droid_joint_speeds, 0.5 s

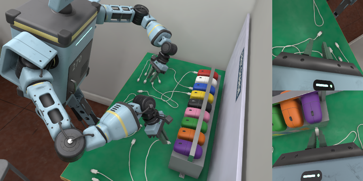R joints 74 42 -69 103 39 -81 66, 562 -227 129, 51 -7 -86, -14 -99 0, 11. L joints 91 47 -96 92 111 -78 -100, 413 209 99, -39 -32 -86, -64 77 0, 30. Torso joints 486. Base. Camera 555 -798 917, -16 72 -67, 97 24 3

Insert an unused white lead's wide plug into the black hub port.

[0.00, 0.00, 0.00, 0.00, 0.00, 0.00, 0.00, 1.00, -0.09, -0.23, -0.13, -0.02, -0.15, -0.08, -0.41, 0.73, -0.001, 0.000, 0.000, 0.000]
